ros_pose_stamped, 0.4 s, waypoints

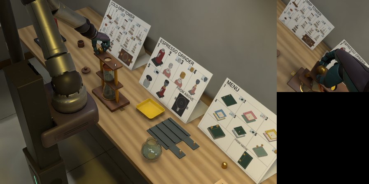R 417 357 287, -1 -1 -100, 98 18 -1, 30, tips 15 24 124, 24 69 125, 7 69 126, -10 41 66, -21 39 60. Base. Camera -359 -1050 1377, 44 61 -65, 81 -59 0
pose: {position: {x: 0.4168, y: 0.3566, z: 0.2875}, orientation: {x: -0.641, y: -0.768, z: 0.007, w: 0.000}}
gripper: {position: 0.0299}
thumb: {thumb_x: 0.0150, thumb_y: 0.0243, thumb_z: 0.1244}
index: {index_x: 0.0239, index_y: 0.0690, index_z: 0.1252}
middle: {middle_x: 0.0068, middle_y: 0.0694, middle_z: 0.1257}
ring: {ring_x: -0.0099, ring_y: 0.0405, ring_z: 0.0658}
little: {little_x: -0.0215, little_y: 0.0391, little_z: 0.0596}
base: {forward: 0.0000, left: 0.0000, turn_left: 0.000}

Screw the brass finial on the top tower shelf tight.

pose: {position: {x: 0.4167, y: 0.3586, z: 0.2897}, orientation: {x: -0.391, y: -0.921, z: 0.001, w: -0.003}}
gripper: {position: 0.0291}
thumb: {thumb_x: 0.0154, thumb_y: 0.0247, thumb_z: 0.1244}
index: {index_x: 0.0239, index_y: 0.0682, index_z: 0.1252}
middle: {middle_x: 0.0067, middle_y: 0.0700, middle_z: 0.1257}
ring: {ring_x: -0.0099, ring_y: 0.0406, ring_z: 0.0659}
little: {little_x: -0.0210, little_y: 0.0393, little_z: 0.0590}
base: {forward: 0.0000, left: 0.0001, turn_left: 0.000}
